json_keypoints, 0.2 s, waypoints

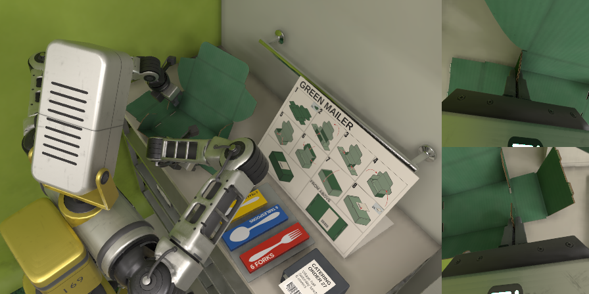R 401 103 51, 63 7 -78, 12 -99 1, 2. L 499 341 47, 37 4 -93, 12 -99 0, 2. Base. Camera -44 -507 1036, 42 47 -78, 74 -67 0
{"right": {"points": [326.3, 94.0, 144.6, 400.0, 113.9, 51.4, 402.8, 91.8, 51.5]}, "left": {"points": [455.5, 336.0, 159.0, 500.8, 330.1, 47.5, 498.1, 352.3, 47.5]}, "base": [0.0, 0.0, 0.000]}

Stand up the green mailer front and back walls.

{"right": {"points": [372.5, 100.6, 162.6, 415.9, 114.4, 51.2, 418.3, 94.5, 51.4]}, "left": {"points": [433.2, 333.6, 148.3, 494.1, 331.5, 44.4, 491.6, 351.3, 44.5]}}
